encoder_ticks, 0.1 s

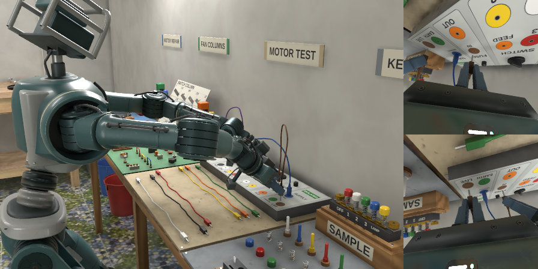R joints 95 52 -114 102 42 -47 75, 600 -260 86, 71 1 -70, -1 100 0, 11. L joints 84 -9 -101 43 77 -35 21, 659 -156 87, 55 -45 -70, 65 76 1, 11. Torso joints 360. Base. Camera -63 -1224 572, 38 89 -26, 92 -40 -1
3129,2642,749,3211,2521,1515,2905,11,3000,1942,901,2535,2926,1646,2290,11,360,0,0,2048

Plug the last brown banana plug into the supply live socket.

3130,2642,749,3211,2522,1515,2905,0,3001,1942,900,2536,2925,1646,2291,0,360,0,0,2048
